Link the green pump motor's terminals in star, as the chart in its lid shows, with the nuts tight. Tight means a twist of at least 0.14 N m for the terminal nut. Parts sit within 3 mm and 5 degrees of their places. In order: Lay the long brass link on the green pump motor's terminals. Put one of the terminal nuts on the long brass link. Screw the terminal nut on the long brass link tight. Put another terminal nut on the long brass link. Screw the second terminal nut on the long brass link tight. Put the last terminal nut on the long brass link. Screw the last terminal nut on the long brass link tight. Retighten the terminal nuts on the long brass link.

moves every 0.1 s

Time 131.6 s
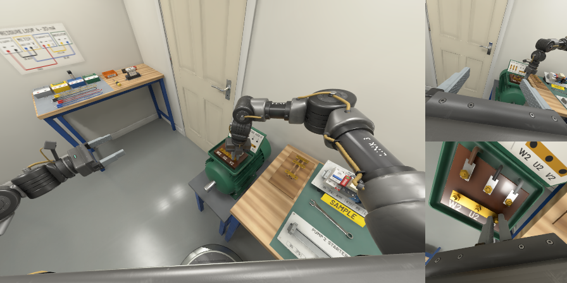C548 R527647359500600500600500499012e578557334 L409598341568507573574496432110e359610229

R500500500500500500510
R500500500500500500509
hold
hold
R500500500500496500500e498495501
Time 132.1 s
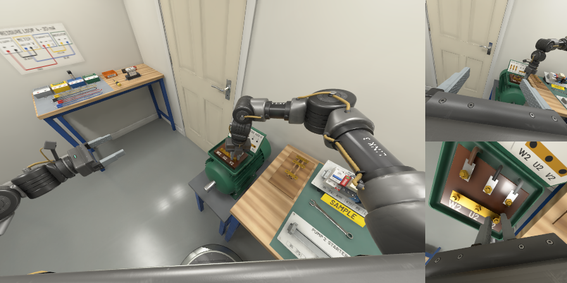C548 R527647359500600500600500499021e578557334 L409598341568507573574496432110e359610229

R500500500500477500500
R501500500500455500500
R500500499500441500500
R501500499500438500500e495484501
R500500500500438500500
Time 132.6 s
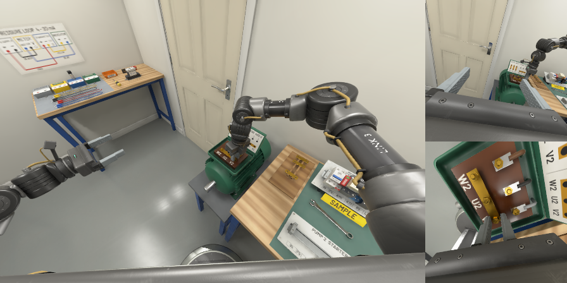C548 R527647359500600500577500564021e576552334 L409597341568507573574496432110e359610229

R500500500500438500500
R500499500500438500500
R500499500500438500500e493485500
R500500500500438500500
R500500499500438500500
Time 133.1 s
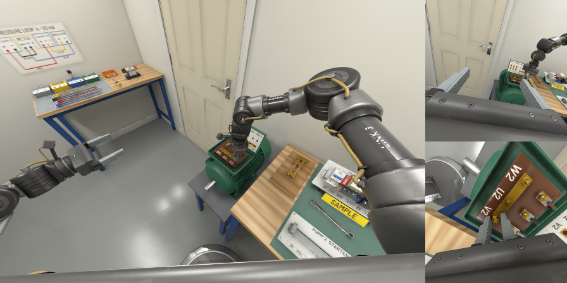C548 R527646359500600500483500599021e572544335 L409596341568507573574496432110e359609229

R500499500500438501500
R500500500500438501500
R500500500501438500500e500496500
R500500499500438500500
R501500500500438500500e503502500
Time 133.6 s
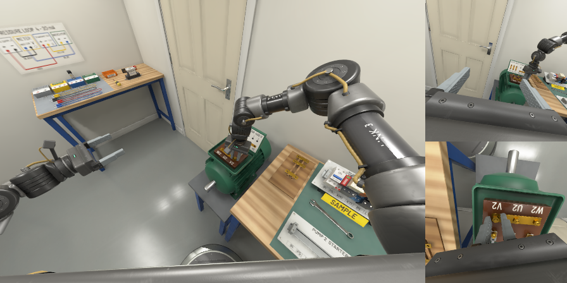C548 R527647359500600500406500534021e570541334 L409597341568507573574496432110e359609229

R500500501500438500500
R500500500500438500500e503502500
R500499500500438500500e503501500
R501500499500438500500
R500500500500438500500e500498500
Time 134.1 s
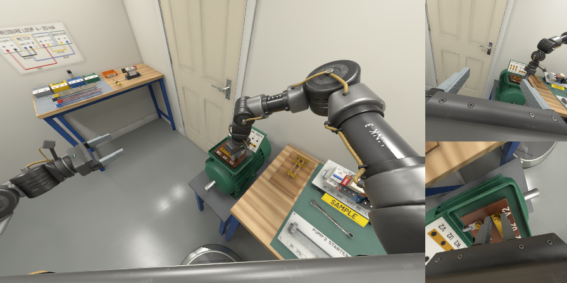C548 R527646359500600500423500437021e571540334 L409597341568507573574496432110e359609229

R499500500500437500500
R500500500500438500500e503501500
R500500500500438500500e503500500
R501500500500440500500e504502500
R500500500500449500500
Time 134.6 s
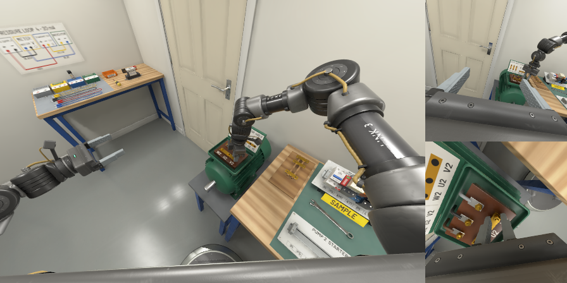C548 R527647359500600500516500401021e570541334 L409597341568507573574496432110e359609229

R500500500500463500500e500500500
R500499500500479500500
hold
hold
R500500500500500500479
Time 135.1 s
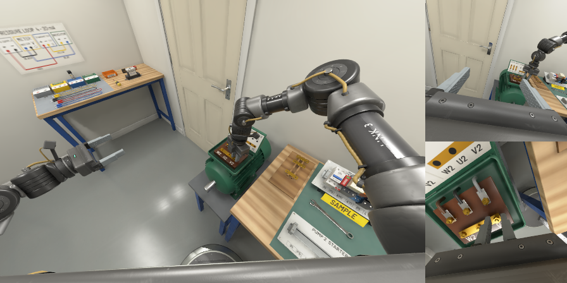C548 R527647359500600500549500413021e570540334 L409597341568507573574496432110e359610229

hold
hold
hold
R499500501500504500500
R499500501500522500500
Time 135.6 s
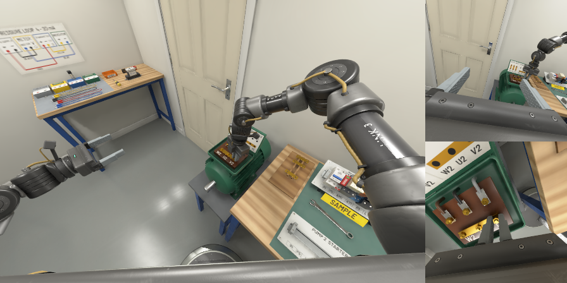C548 R527647359500600500548500412012e570541335 L409597341568507573574496432110e359610229

R499500501500544501500
R499500501500557501500
R499500501500561500500
R499500501500562500500
R499500502501562500500
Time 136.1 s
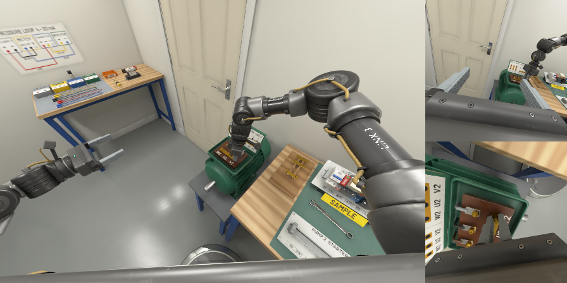C548 R527647359500600499464499407012e574547335 L409597341568507573574496432110e359610229

R499500502501561500500
R499500502501561500500
R499500502501561500500
R500500503501561500500e502506500
R500500503500561500500e500500500
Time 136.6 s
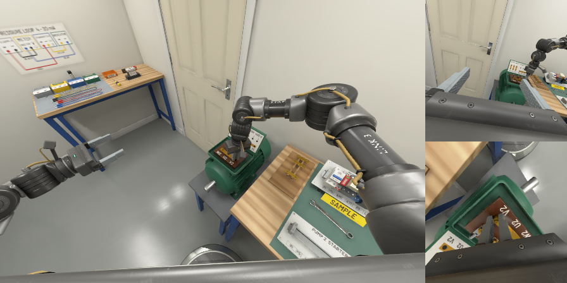C548 R527647359500600500402500481012e576553334 L409597341568507573574496432110e359610229

R500500503500562500500
R500500503501562500500e500500501
R501500503501562500500
R501500503501561499500e498496500
R501500503500561499500e498498500
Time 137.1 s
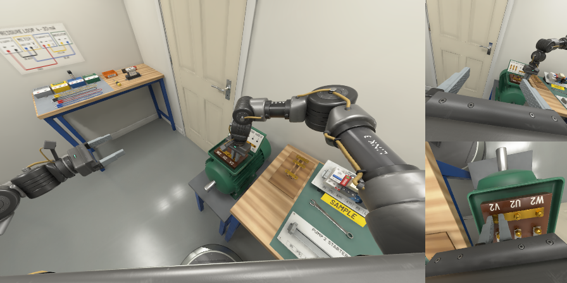C548 R527647359500600500432500574012e577554334 L409597341568507573574496432110e359610229

R501500502500561499500e498497500
R501500502500561500500e501500500
R502500502500561500500e500497501
R502500502500562500500
R502500501500562499500e499499500
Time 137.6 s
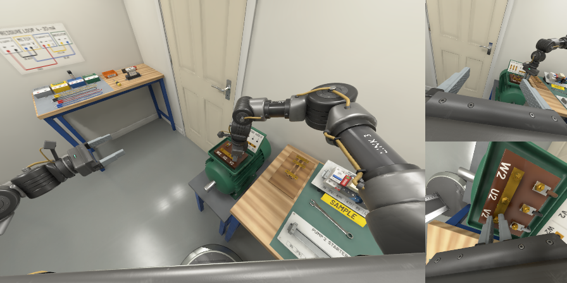C548 R527647359499600500527500596012e577554334 L409597341568507573574496432110e359610229

R502500501500562499500e499499500
R502500501500561499500e499498500
R501500501500561500500e500504501
R501500500500561500500
R501500500500557500500
